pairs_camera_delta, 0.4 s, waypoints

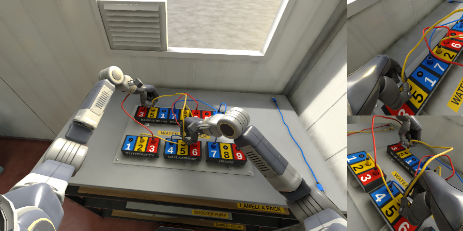R 40 94 608, -32 73 61, -38 -68 62, 0, tips 17 36 107, 19 53 109, 7 44 74, -10 40 66, -22 39 60. L -96 -48 739, 28 78 56, -55 61 -57, 0, tips 18 -36 107, 19 -53 109, 6 -43 74, -10 -40 66, -21 -39 60. Base. Camera 1386, 0 -68 -73

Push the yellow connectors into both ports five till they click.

R: position x=+0 y=+1 z=+0 rotation rx=+0.5 ry=-0.1 rz=+0.0 grip=+1 thumb thumb_x=+0 thumb_y=+6 thumb_z=-3 index index_x=+1 index_y=-5 index_z=-3 middle middle_x=+0 middle_y=+1 middle_z=+0 ring ring_x=+0 ring_y=+0 ring_z=+0 little little_x=+0 little_y=+0 little_z=+0 | L: position x=+0 y=+1 z=+1 rotation rx=+0.3 ry=+0.6 rz=-0.5 thumb thumb_x=+2 thumb_y=-17 thumb_z=-11 index index_x=+3 index_y=+16 index_z=-12 middle middle_x=+0 middle_y=+0 middle_z=-3 ring ring_x=+0 ring_y=+0 ring_z=-3 little little_x=+0 little_y=+0 little_z=-2 | base forward=+0 left=+0 turn_left=+0.0
